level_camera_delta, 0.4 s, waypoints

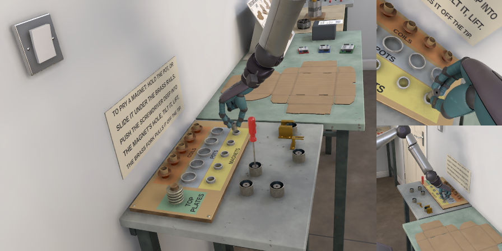R 63 516 1014, 0 100 -1, -93 1 36, 8, tips 16 36 123, 24 60 125, 6 57 125, -10 43 56, -22 41 51. Base. Camera 554, -7 44 89, 99 15 0

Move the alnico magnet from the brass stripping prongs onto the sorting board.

R502502502494500484492t502509497i499492498m500499499r500500500l500500500 B500500500
